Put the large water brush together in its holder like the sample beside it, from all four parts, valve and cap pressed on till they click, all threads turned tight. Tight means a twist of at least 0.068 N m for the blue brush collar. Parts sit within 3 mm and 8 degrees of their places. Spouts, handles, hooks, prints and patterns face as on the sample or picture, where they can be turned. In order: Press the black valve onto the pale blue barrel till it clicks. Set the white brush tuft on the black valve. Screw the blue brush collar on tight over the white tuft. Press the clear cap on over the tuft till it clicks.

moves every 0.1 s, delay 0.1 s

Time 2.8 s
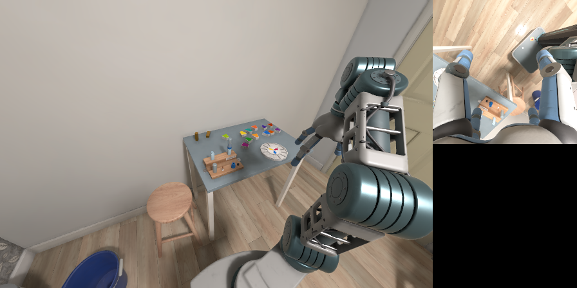C537 R588581342500600500404500472160t500407658i593500658m500593658r407500658e563550284

hold
B505500500
B519500500
B534500500
B541500500
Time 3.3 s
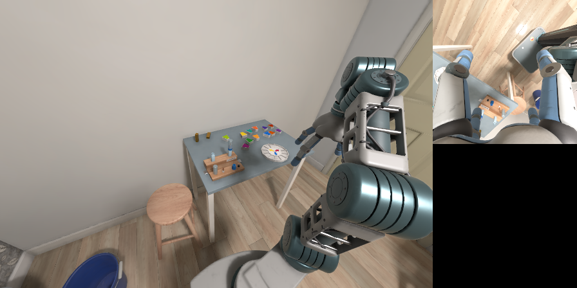C537 R588581342500600500404500472160t500407658i593500658m500593658r407500658e564550281

B538500500
B527500500
B512500500
hold
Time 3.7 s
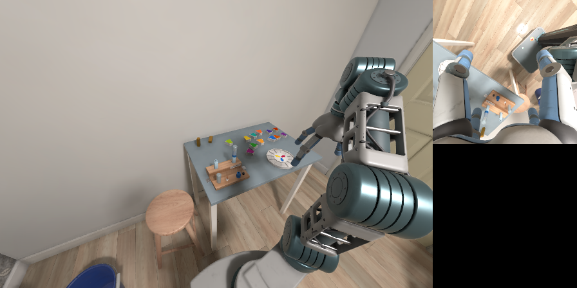C537 R588581342500600500404500472160t500407658i593500658m500593658r407500658e563550283

hold
hold
hold
hold
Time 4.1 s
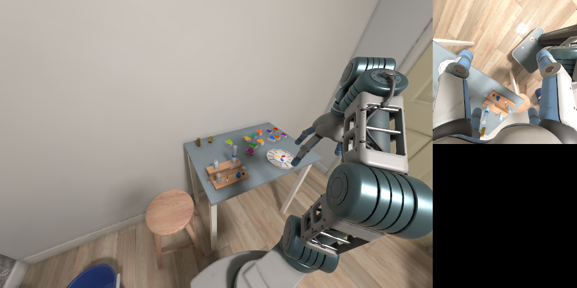C537 R588581342500600500404500472160t500407658i593500658m500593658r407500658e563550284

hold
R499501501t500501500i499500500m500499500r501500500
R496504502500501500500t500512500i488500500m500488500r512500500
R490509505500503500500
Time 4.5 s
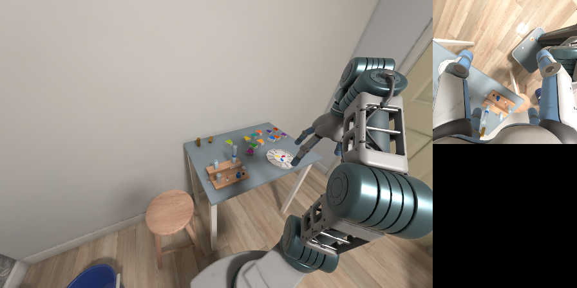C537 R587581343500600500404500473160t500410658i591500658m500591658r409500658e563550284

R481517510500505500500t500511500i489500500m500489500r511500500
R472525514500507500500t500510499i490500499m500490499r510500499
R466530517500509500500t500511500i489500500m500490500r511500500
R464532518500511500500t500511500i489500500m500489500r511500500
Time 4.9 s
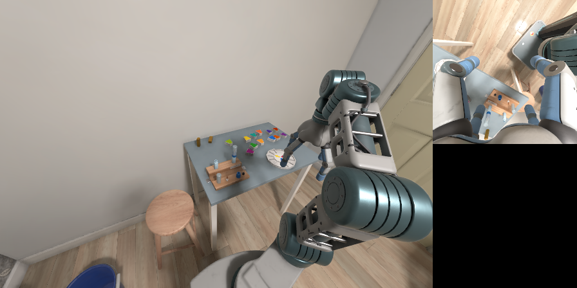C537 R576592348500600500402500483131t500426658i576500658m500576658r424500658e560551283

R464533518501512500500t500512500i489500500m500489500r511500500
R463534518501512500500t500511500i489500500m500489500r511500500
R463533519500513501500t500511500i489500500m500489500r511500500
R463534519500513501500t500505500i489500500m500489500r511500500e501499513
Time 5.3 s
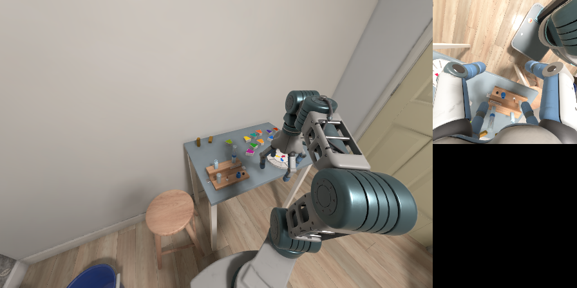C537 R560606356500600500400500501105t500439658i563500658m500563658r437500658e556551285

R463534519501512500500t500505500i496500500m500496500r504500500e501498515
R464533518501511500500t500504500i495500500m500496500r504500500e495498518
R465531518500510500500t500502500i498500500
R469528516500508500500t500504499i492500499m500492499r508500499
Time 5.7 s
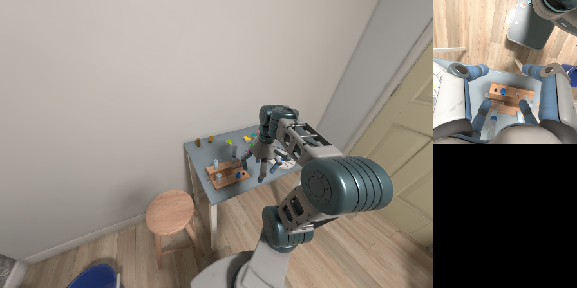C537 R545620364501600499402501518094t500444658i557500658m500557658r443500658e555551293

R478520511501506501500t500502500i498500500m500498500r502500500
R487512507501504501500t500505499i493500499m500493499r507500499
R495505503t500499500i501500500m500501500r499500500
hold
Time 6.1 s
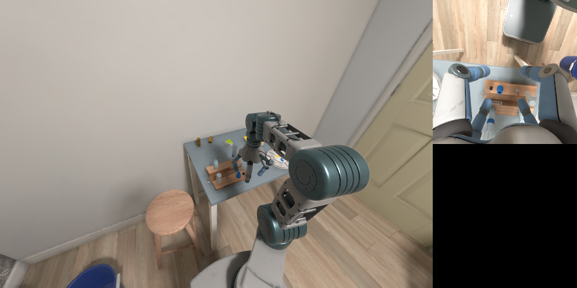C537 R538627367500600500403501525085t500448657i552500657m500552657r448500657e552550298

hold
hold
R500500500
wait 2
R501503505t500512500i488500500m500488500r512500500
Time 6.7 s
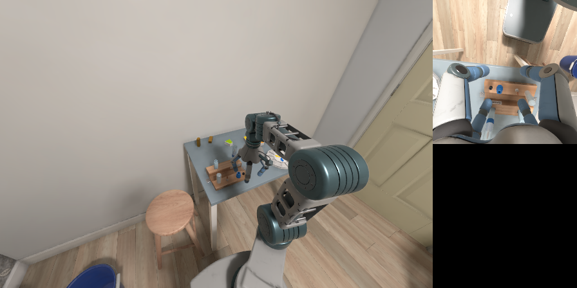C537 R538627368500600500403500525090t500446657i554500657m500554657r446500657e552550298

R501508512
R502514522500501500500t500512500i488500500m500488500r512500500
R503520531t500512500i488500500m500488500r512500500
R503524536500501500500t500512500i488500500m500488500r512500500
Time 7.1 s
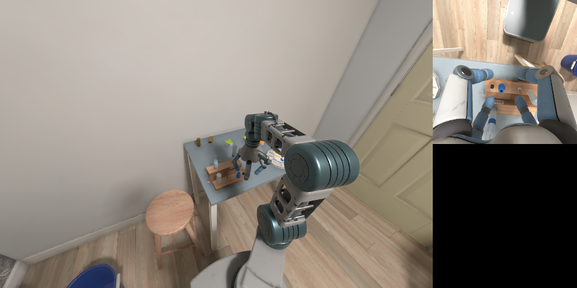C537 R539632376500600499403500525062t500460657i541500658m500541658r459500658e550550308

R504526537501502500500t500512500i488500500m500488500r512500500
R504529532t500511500i488500500m500488500r512500500
R503531525501501500500t500502500i496500499m500496499r504500499
R501525514t500505498i491500497m500491497r509500497
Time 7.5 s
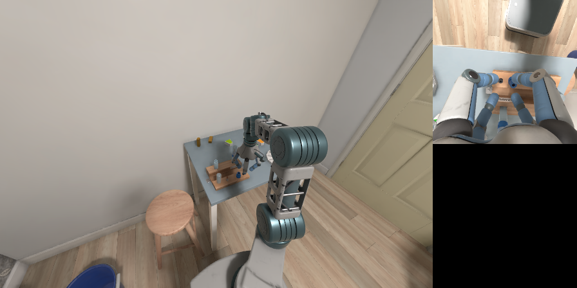C537 R540643389500600499404500527037t500473657i528500658m500529658r471500658e548553324

R500517505t500501499i498500499m500498499r502500499
R500508500t500505499i494500498m500494498r506500498
Rt500505499i493500498m500493498r507500498
hold
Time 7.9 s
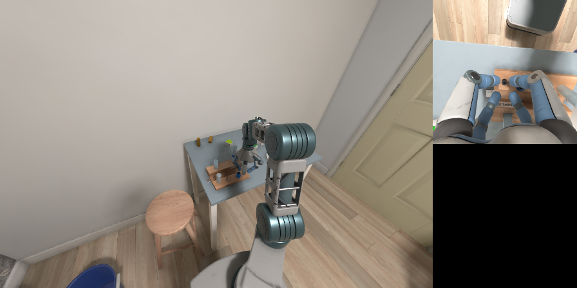C537 R540649391500600500404500527029t500476656i524500656m500524656r476500656e547553327

Rt500498501i502500501m500502501r498500501
Rt500496502i506500503m500506503r494500503
Rt500499501i501500501m500501501r499500501
Rt500505498i494500498m500494498r506500498
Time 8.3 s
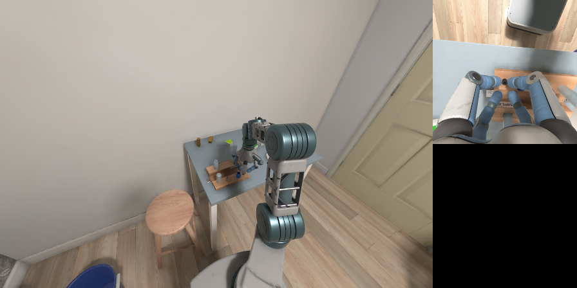C537 R540649391500600500404500527029t500475657i523500656m500524656r477500656e547553326

hold
Rt500498501i503500502m500503502r497500502
Ri506500503r494500503
Rt500496502
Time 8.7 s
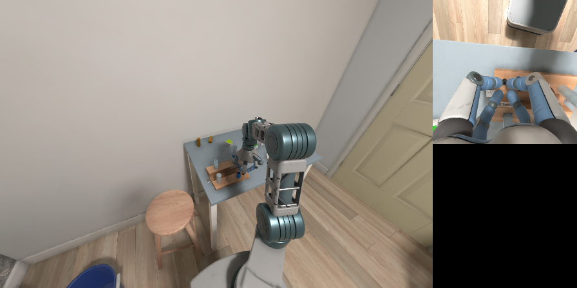C537 R540649391500600500404500527023t500478656i520500656m500520656r480500656e547553326

R500501500
R500504500m500501500
R500507501
R500512501
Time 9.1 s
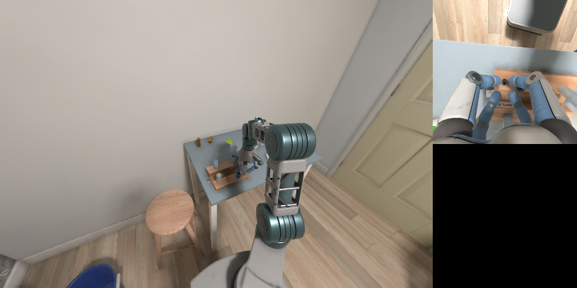C537 R540651391500600500404500527030t500476657i524500658m500524658r476500658e547554327

R500515501
R500513500
R500509500
hold
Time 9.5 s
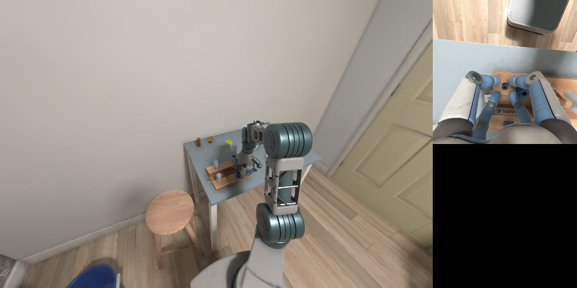C537 R540656392500600500404500527030t500476657i524500657m500524657r476500657e547555330

hold
R500501500
R500500500i501500500
Rr499500500
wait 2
Rt500504500i495500500m500495500r504500500
hold
Rt500505500r505500500
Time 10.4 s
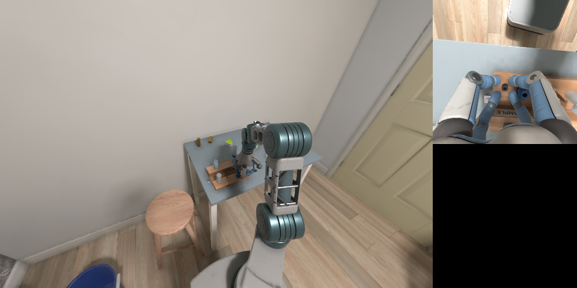C537 R540656392500600500404500527026t500477657i523500657m500523657r477500657e547554330

Rt500505500i495500500m500495500r505500500
Rt500505500i495500500m500495500r505500500
Rt500505500i495500500m500495500r505500500
Rt500505500i495500500m500495500r505500500
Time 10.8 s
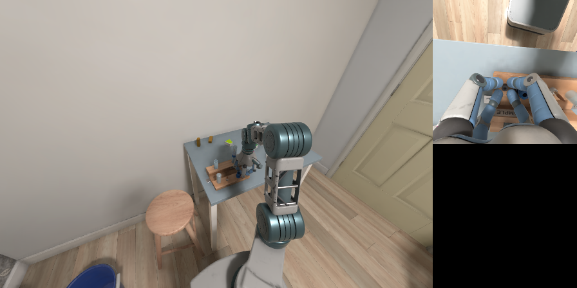C537 R540656392500600500404500527014t500483657i517500657m500517657r483500657e547554330

Rt500505500i495500500m500495500r505500500
Rt500501500i499500500m500499500r501500500
Rt500501499i499500499m500498499r502500499
Rm500498498
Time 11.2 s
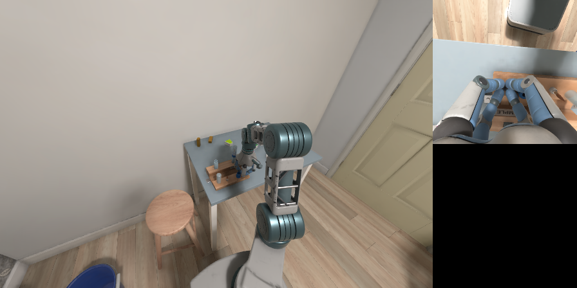C537 R540656392500600500404500527011t500486658i515500658m500515658r485500658e547554330

hold
hold
hold
R500498500
R500495500
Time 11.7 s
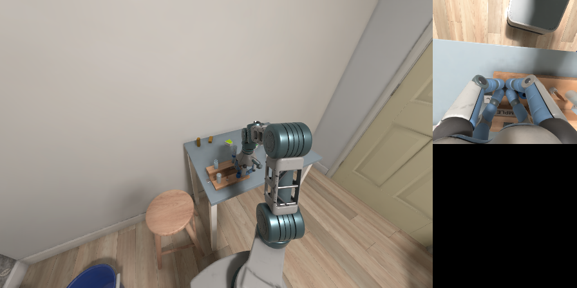C537 R540656391500600500404500527011t500486658i515500658m500515657r485500658e547554329

R500492500
R501492501
R503495502
R505498504
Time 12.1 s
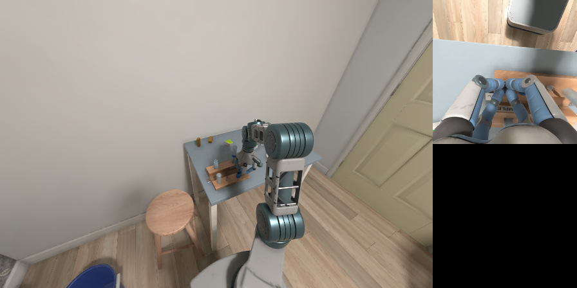C537 R541653392500600500404500527011t500486658i515500658m500515657r485500658e547554328

R506500504
R505501504
R503502502
R501503501
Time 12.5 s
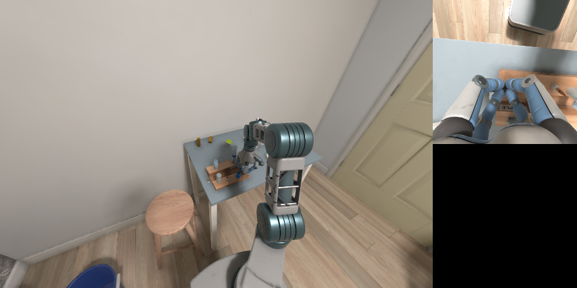C537 R543653393500600500404500527011t500486658i515500658m500515657r485500658e548555330

hold
R500501500
hold
hold
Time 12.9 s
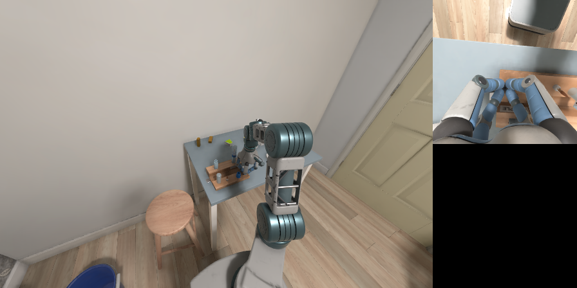C537 R543654393500600500404500527011t500486658i515500658m500515657r485500658e548555330

Rm500499499r501500499
Rt500501500i499500500m500499500
Rt500499500i501500500m500501500r499500500
Rt500496500i504500500m500503500r497500500
Rm500503500r497500500
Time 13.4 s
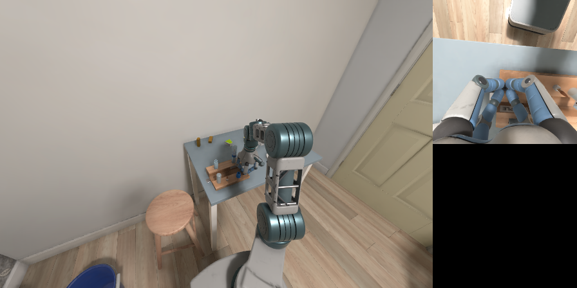C537 R543654393500600500404500527012t500485658i515500658m500516658r484500658e548555330

hold
Ri501500500m500501500
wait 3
R500502500
R500503500
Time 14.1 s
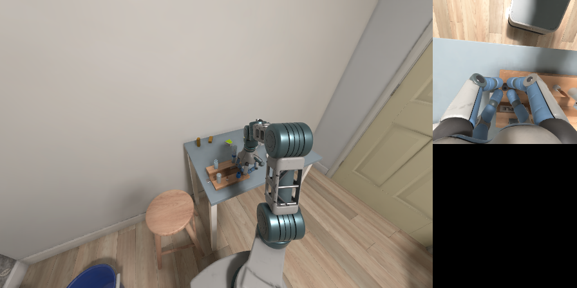C537 R543654393500600500404500527018t500482658i518500658m500519658r481500658e548555330

hold
hold
hold
Rt500505500i495500500m500495500r505500500
hold
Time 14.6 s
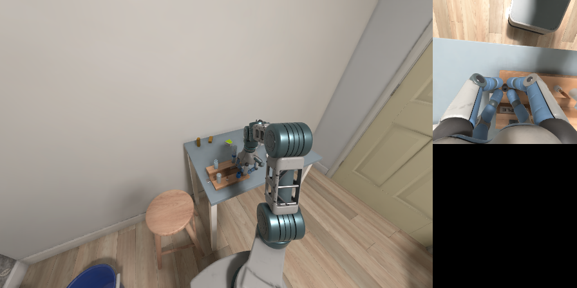C537 R543655393500600500404500527017t500482658i518500658m500518658r482500658e548555330

Rt500506500i495500500m500495500r506500500
Rt500501500i494500500m500499500r503500500
Rt500503498i495500497m500495497r505500497
Rt500503498m500494497
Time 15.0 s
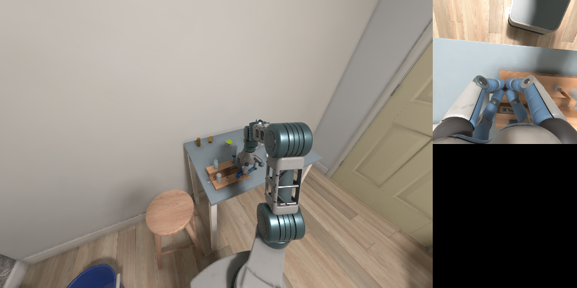C537 R543654393500600500404500527011t500486658i514500659m500515658r485500658e548555330

Rr505500497
hold
hold
R500495499
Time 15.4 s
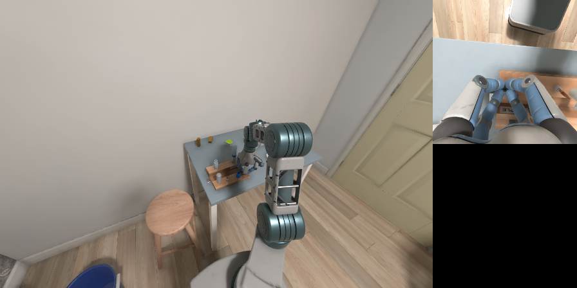C537 R543655393500600500404500527010t500486658i514500657m500515658r486500658e548555330

R497488498
R489479495
R479472491
R471468487
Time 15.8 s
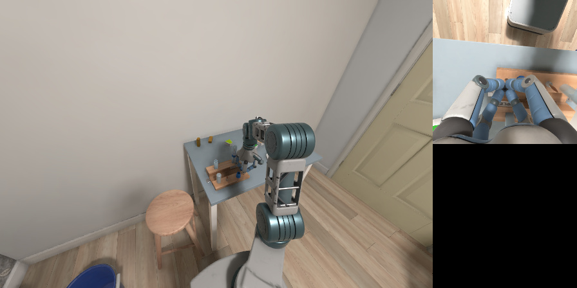C537 R538646391500600500404500527010t500486658i514500657m500515658r486500658e546553325

R466468487
R462471494
R458475502
R456480511
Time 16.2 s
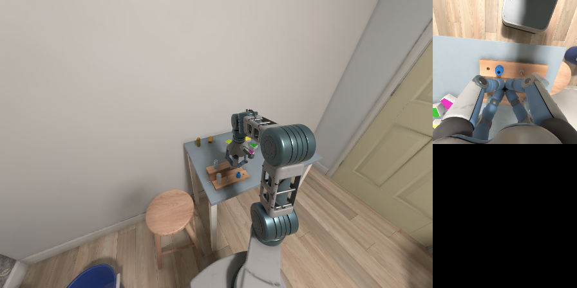C537 R522633389500600501404500527010t500486658i514500657m500515658r486500658e541551321

R457484518
R460487520
R465489517
R475492512
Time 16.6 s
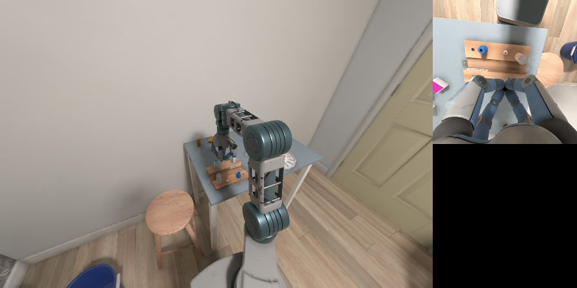C537 R505627396500600500404500527010t500486658i514500657m500515658r486500658e531553329

R485495508
R494498504
hold
hold
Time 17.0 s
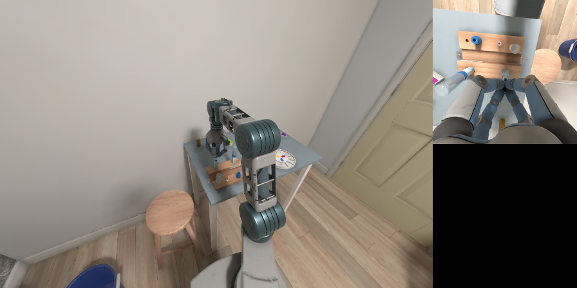C537 R501626398500600500404500527010t500486658i514500657m500515658r486500658e528554332

hold
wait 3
R499504501t500507496i491500495m500489494r511500494
R498510502t500513493i482500490m500481489r519500489
R498516502t500517490i476500485m500475484r525500484
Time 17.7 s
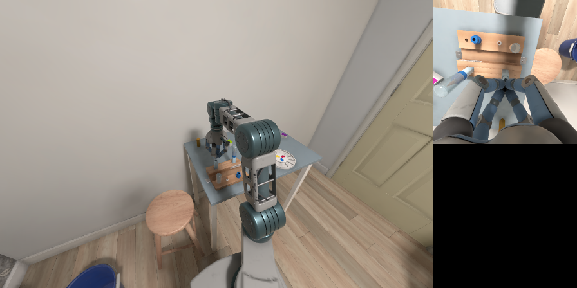C537 R500628398500600500404500527008t500487657i514500657m500514657r486500657e528555332

R499519501t500516491i477500486r524500485
R500517500
R500512500
R500509500
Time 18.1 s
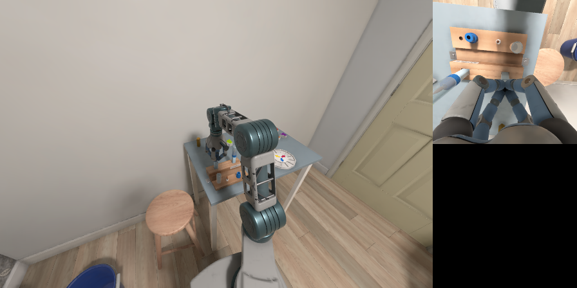C537 R500635399500600500404500527007t500488657i513500656m500513657r487500657e527555334

R500509500
hold
hold
hold
